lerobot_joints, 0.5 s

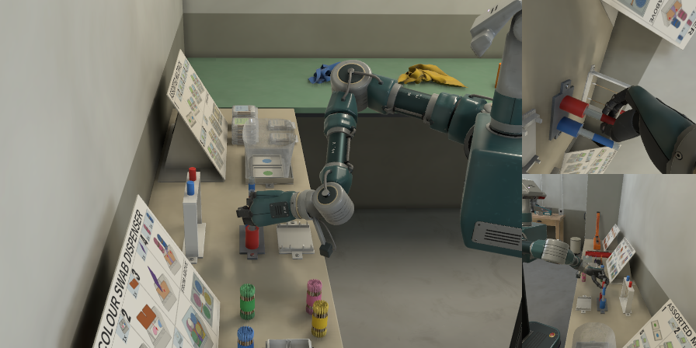R joints 98 12 -121 114 18 -95 47, 561 3 105, 66 -65 -37, 70 71 0, 14, tips 15 32 124, 24 62 125, 7 61 125, -10 42 56, -22 42 51. Torso joints 617. Base. Camera 134 1177 854, 29 -84 -46, -94 -33 1
{"j1.pos": 98.1, "j2.pos": 12.5, "j3.pos": -121.2, "j4.pos": 114.4, "j5.pos": 18.5, "j6.pos": -95.2, "j7.pos": 47.1, "grip.pos": 15, "thumb_x.pos": 14.9, "thumb_y.pos": 32.4, "thumb_z.pos": 124.5, "index_x.pos": 23.6, "index_y.pos": 61.8, "index_z.pos": 125.5, "middle_x.pos": 6.7, "middle_y.pos": 61.3, "middle_z.pos": 125.0, "ring_x.pos": -10.1, "ring_y.pos": 42.3, "ring_z.pos": 56.1, "little_x.pos": -22.0, "little_y.pos": 42.1, "little_z.pos": 51.0, "t1.pos": 617.2, "forward.pos": 0.0, "left.pos": 0.0, "turn_left.pos": 0.0}

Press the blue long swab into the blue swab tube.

{"j1.pos": 98.2, "j2.pos": 12.5, "j3.pos": -121.2, "j4.pos": 114.4, "j5.pos": 18.5, "j6.pos": -95.3, "j7.pos": 47.1, "grip.pos": 27, "thumb_x.pos": 14.9, "thumb_y.pos": 26.4, "thumb_z.pos": 124.5, "index_x.pos": 23.6, "index_y.pos": 67.8, "index_z.pos": 125.5, "middle_x.pos": 6.7, "middle_y.pos": 67.3, "middle_z.pos": 125.0, "ring_x.pos": -10.0, "ring_y.pos": 40.8, "ring_z.pos": 63.6, "little_x.pos": -21.7, "little_y.pos": 39.6, "little_z.pos": 56.9, "t1.pos": 617.3, "forward.pos": 0.1, "left.pos": 0.0, "turn_left.pos": 0.0}
